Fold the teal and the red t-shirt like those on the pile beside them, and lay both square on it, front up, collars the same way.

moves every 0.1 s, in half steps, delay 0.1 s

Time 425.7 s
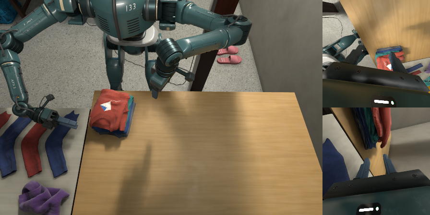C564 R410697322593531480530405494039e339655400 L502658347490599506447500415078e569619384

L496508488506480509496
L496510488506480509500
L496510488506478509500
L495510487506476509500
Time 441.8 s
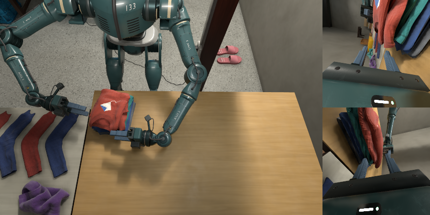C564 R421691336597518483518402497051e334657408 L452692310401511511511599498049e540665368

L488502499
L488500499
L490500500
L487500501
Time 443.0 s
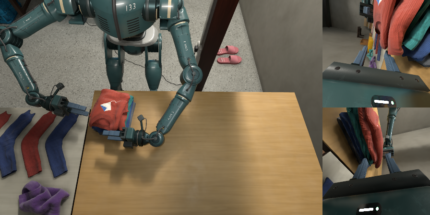C564 R421691336597518483518402496051e334657408 L444692310401511510511599498049e535666367

L491502506
L493502510
L498500511
L498500511
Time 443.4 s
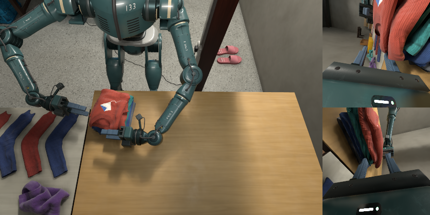C564 R421691336597518483518402496051e334657408 L442692312401511511511599498049e536666367

L498500511
L497500512
L499500512
L499500512
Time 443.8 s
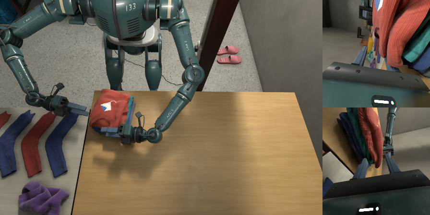C564 R421691336597518483518402496051e334657408 L442693314401511510511599499049e537666368

L499500512
L499500512
L499500512
L499500512
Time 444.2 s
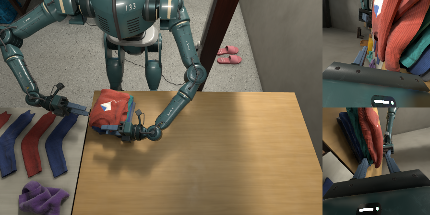C564 R421691336597518483518402496051e334657408 L442693316401511510511599498049e540667369

L499500512
L499500512
L499500509
hold
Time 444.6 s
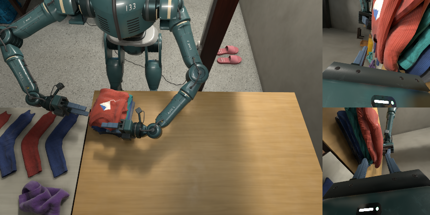C564 R421691336597518483518402496051e334657408 L442692319401511511511599498049e542667370

hold
hold
L500500500
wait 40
L500498500499500502500
L500494500501500503500
L500490500
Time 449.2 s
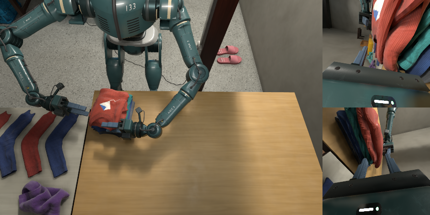C564 R421691336597518483518402496051e334657408 L442692319401511511510599498049e542667370

L499490502
L501488503
L501490503
L501490503
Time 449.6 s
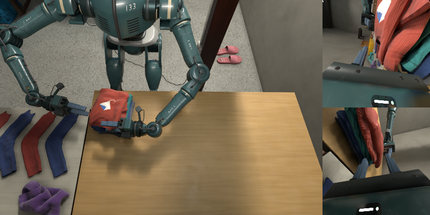C564 R421691336597518483518402496051e334657408 L442690320401510511510599499049e543666370

L501490506
L500492507
L500494507
hold
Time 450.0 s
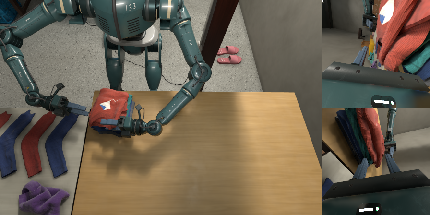C564 R421691336597518483518402496051e334657408 L442688321401510511510599499049e545665370

hold
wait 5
L500500500497500501500
L500502500492500502500
L500502500487500501500
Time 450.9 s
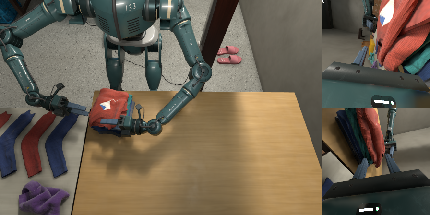C564 R421691336597518483518402496051e334657408 L442688321401510510510599497049e545665370

L500502500484500502500
L500502500484500502500
L500502500484500502500
L500502500482500502500
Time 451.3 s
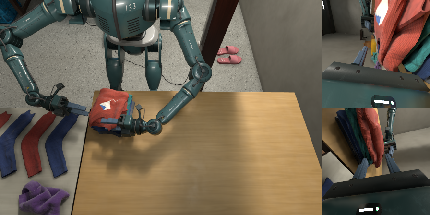C564 R421691336597518483518402496051e334657408 L442688321401510509509599486049e545666371

L502504501480500501500
L502504501480500501500
L499504502480500501500
L501504503479500503500
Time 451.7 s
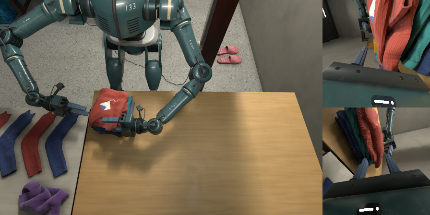C564 R421691336597518483518402496051e334657408 L442689321401510508507595470049e546668372

L501502503481500504500
L501502506481500504500
L500504507480500501500e507502504
L500504507480500501500
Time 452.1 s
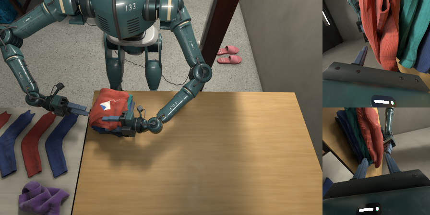C564 R421691336597518483518402496051e334657408 L442690322401509506506590456049e547670373

L499504504482500502500
L499506504484500502500
L501506503486500503485
L500508500490500500500
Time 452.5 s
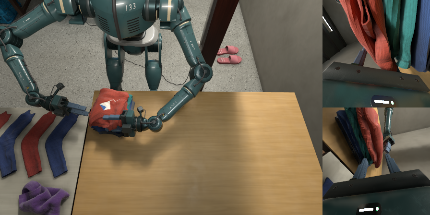C564 R421691336597518483518402496051e334657408 L442691323400508505504583445043e547672375

L501510496494500501500
L500510493497500501500
L501510496
hold
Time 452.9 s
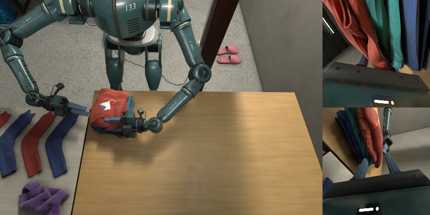C564 R421691336597518483518402496051e334657408 L442693322400508505504582443034e546673375

hold
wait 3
L500500500497500501490
L499498502497500501490
L499496504498500499490
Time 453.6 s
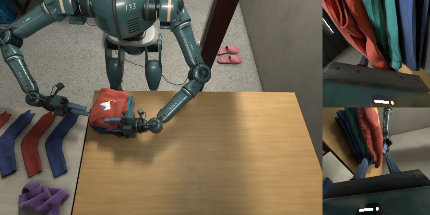C564 R421691336597518483518402496051e334657408 L442693322400508504504581442024e546673375

L499494504500500500490
L499494504500500500492
L499494504500500500493
L499492504
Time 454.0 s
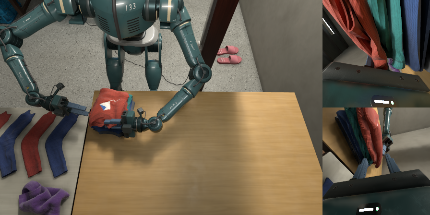C564 R421691336597518483518402496051e334657408 L442692323400508504504581442011e547673375

L499492504
hold
hold
hold
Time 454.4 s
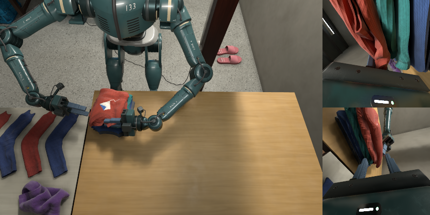C564 R421691336597518483518402496051e334657408 L442691324400508504504581442006e548672375

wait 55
L502492501497500501500
L501484503494500501500
L501478503493500500500
L499478502493500500500
L499478502492500502500
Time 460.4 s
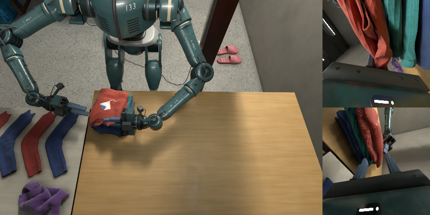C564 R421691336597518483518402496051e334657408 L442688324400508504504579439006e549671375

L501480503492500502500
L502482504490500500500
L501482503490500500500
L501482503490500500500
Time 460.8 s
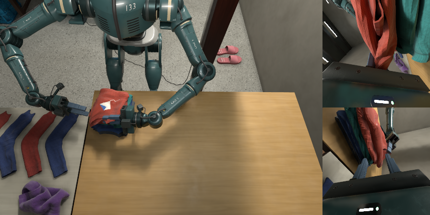C564 R421691336597518483518402496051e334657408 L442684325400508504504575434006e550670375

L499482504489500502500
L502484504489500502500
L501488506492500502500
L499490504493500500500
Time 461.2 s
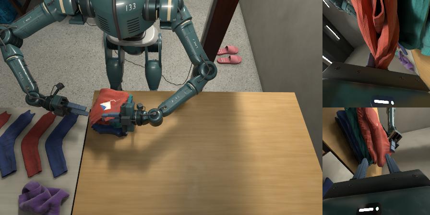C564 R421691336597518483518402496051e334657408 L442680326400507503503569428006e552669376

L501492503493500500500
L501494503492500502500
L501496503493500500500
L501498503
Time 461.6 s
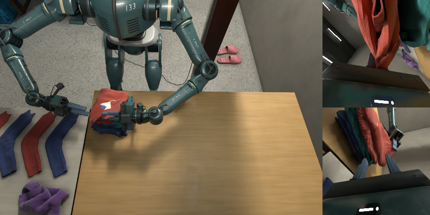C564 R421691336597518483518402496051e334657408 L442678327400507502503565424006e553669376

hold
L500500500
hold
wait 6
R499500494498500499500
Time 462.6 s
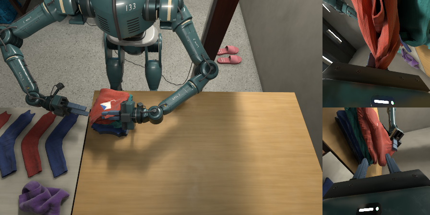C564 R421691336597518483518402496051e334657408 L443678327400507502503564423006e553669376

R497498491497500498500
R495498489496500499503
R495498489496500499500
R496498488496500499500
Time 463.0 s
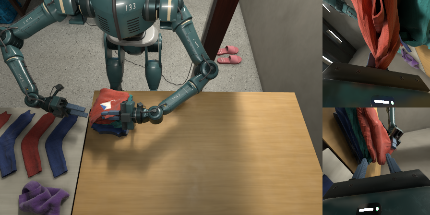C564 R420691334597517482517401499054e335657407 L443678327400507502503564423006e553669376

R498500489496500499500
R498498489496500499503
R498498489497500498500
R498498489497500498500
